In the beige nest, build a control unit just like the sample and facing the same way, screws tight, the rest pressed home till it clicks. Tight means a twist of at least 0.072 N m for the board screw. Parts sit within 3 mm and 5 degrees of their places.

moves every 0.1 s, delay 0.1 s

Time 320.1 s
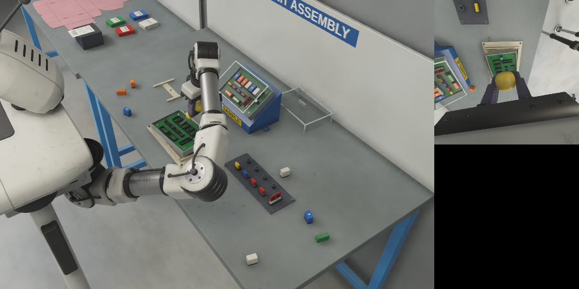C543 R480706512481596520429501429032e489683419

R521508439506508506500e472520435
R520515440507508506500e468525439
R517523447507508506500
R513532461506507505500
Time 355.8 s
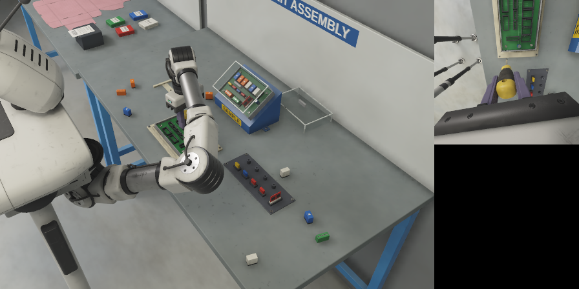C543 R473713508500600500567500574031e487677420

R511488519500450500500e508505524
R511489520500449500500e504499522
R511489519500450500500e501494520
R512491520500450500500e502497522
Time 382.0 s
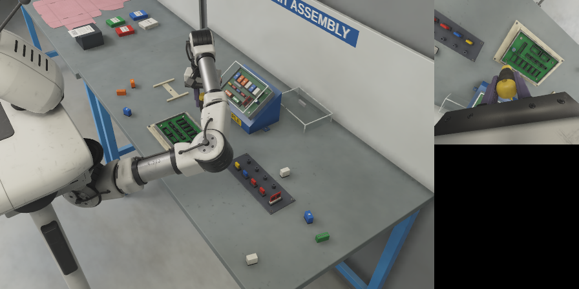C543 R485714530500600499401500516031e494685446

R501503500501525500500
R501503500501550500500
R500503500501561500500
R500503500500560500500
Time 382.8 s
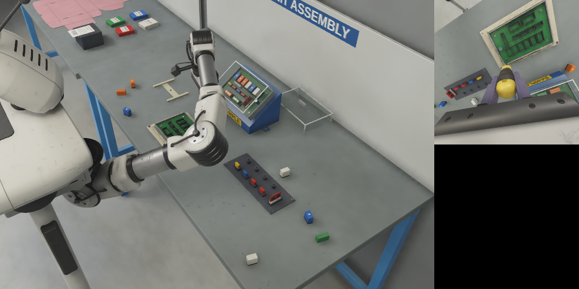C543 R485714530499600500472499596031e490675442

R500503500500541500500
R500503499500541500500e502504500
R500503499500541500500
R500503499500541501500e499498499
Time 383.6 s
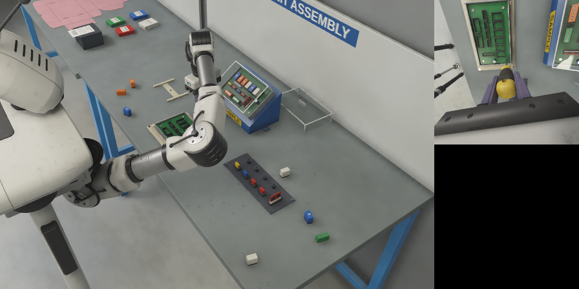C543 R485714530500600502578499562031e489674441

R499503499500541501500
R499503499500542501500e500501500
R499503500500542501500
R500503501500540501500e501502501
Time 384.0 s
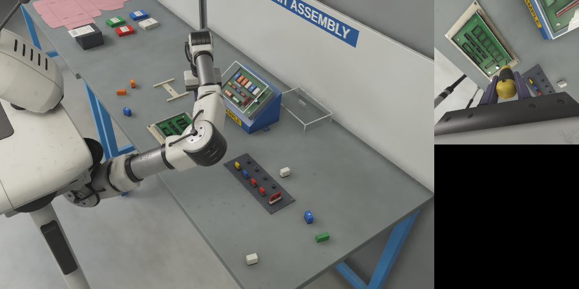C543 R485714530501600502600499508031e489674440

R500503500500534501500e504508502
R500500500500491500500e499498499
hold
hold
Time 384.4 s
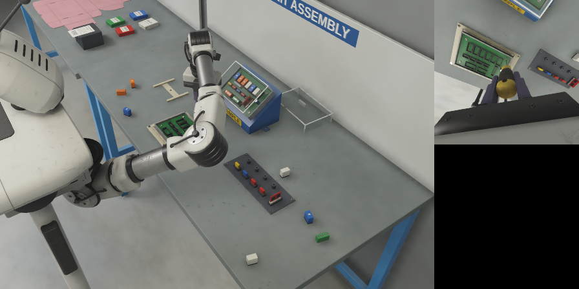C543 R485714530501600501598499480031e489675441

hold
hold
R500500500500505500500
R500499500500508500500e502504502
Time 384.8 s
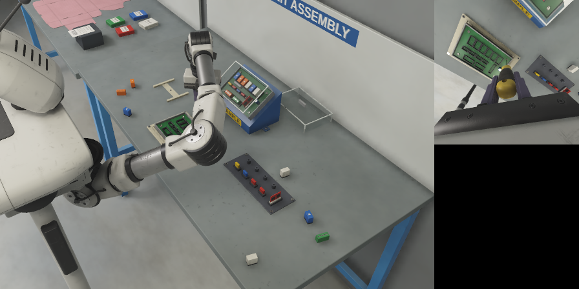C543 R485714530501600502599499487031e489674440

R500498500500506500500e504509503
R500497501500501500500
R500496500500492500500e504508503
R500496500500485500500e504508503
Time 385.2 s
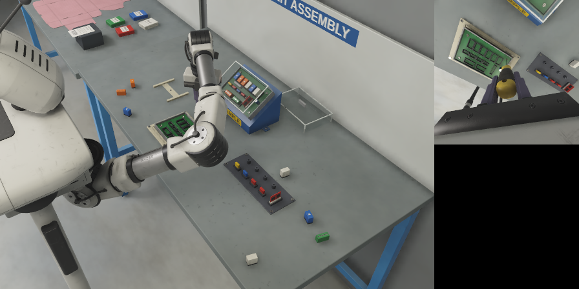C543 R485713530501600502598499482031e490676441

R500495500500489500500
R500492500
R500487500
R500484500
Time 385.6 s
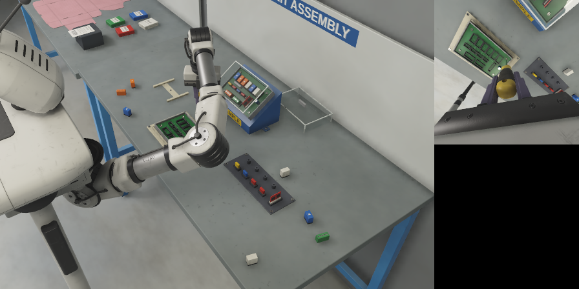C543 R485710530501600502600499495031e490677442

R500487500
R500493500
R500497500
hold
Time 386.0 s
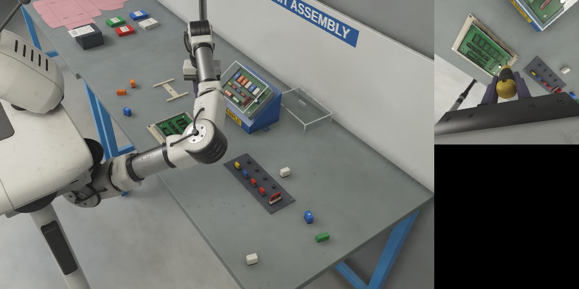C543 R485706530501600502600499494031e489675443

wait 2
B501499500
B503494500
B507488500
B511481500
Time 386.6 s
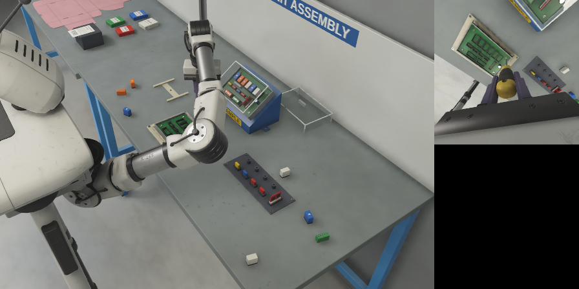C543 R486706530501600502600499494031e490675442

B515475499
B518470499
B520466500
B522463500
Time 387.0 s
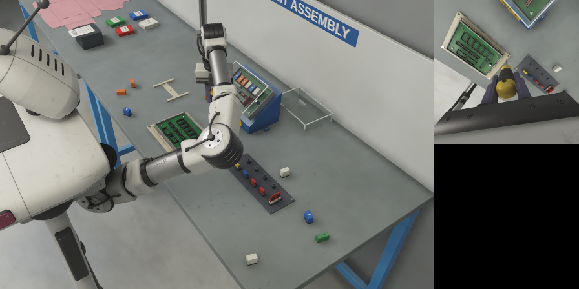C543 R497706525501600502600499494031e501675437

B524461500
B525459499
B525459499
B524459499
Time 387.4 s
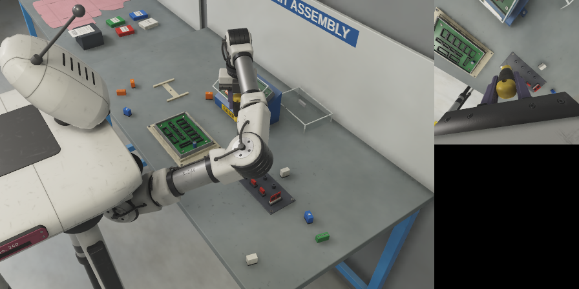C543 R515706516501600502600499494031e519675429

B523461500
B522464500
B520468500
B517472499
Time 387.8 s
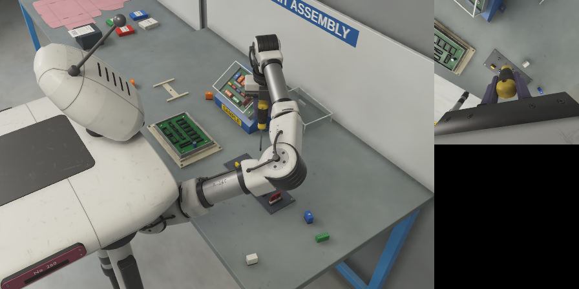C543 R533706507501600502600499494031e536675420

B513477499
B510482500
B507489500
B503495500
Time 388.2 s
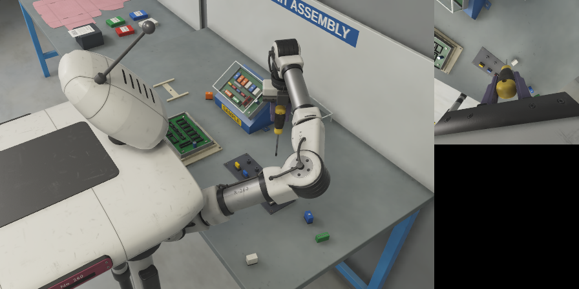C543 R544706502501600502600499494031e547675414

hold
B500499500
B501498500
B502497500
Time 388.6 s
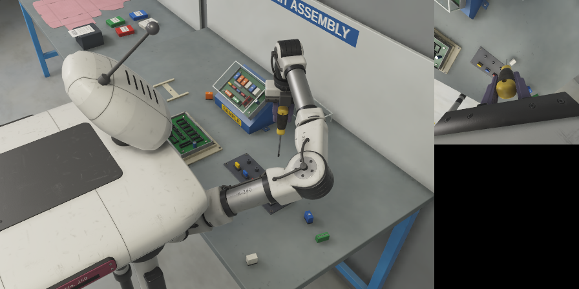C543 R545706501501600502600499494031e549675414

B503497500
B503496500
B503495500
B503494500
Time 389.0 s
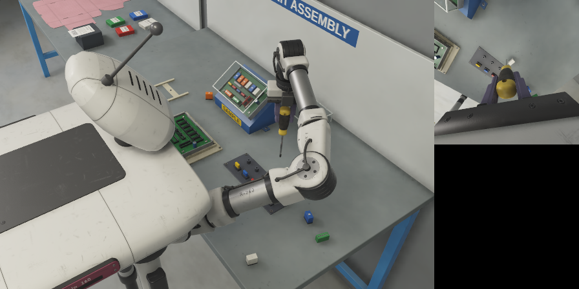C543 R547706501501600502600499494031e550675413

B504493500
B504493500
B504493500
B505492500
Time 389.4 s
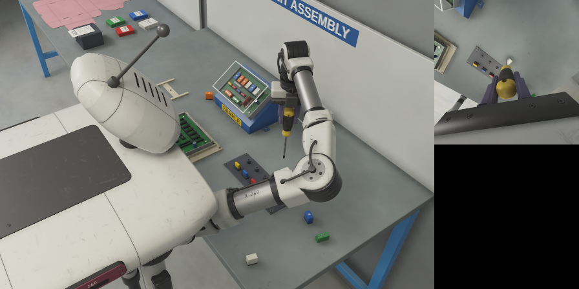C543 R550706499501600502600499494031e553675412

B505492500
B505491500
B505491500
B506491500
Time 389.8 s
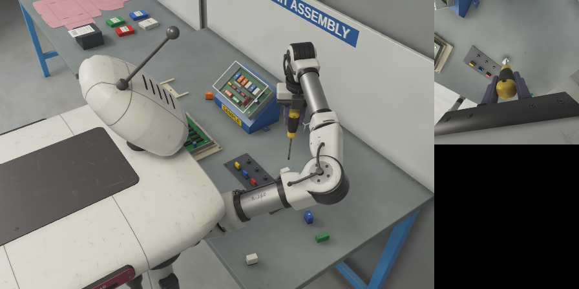C543 R553706497501600502600499494031e557675410

B506491499
B505491499
B505491500
B506491500
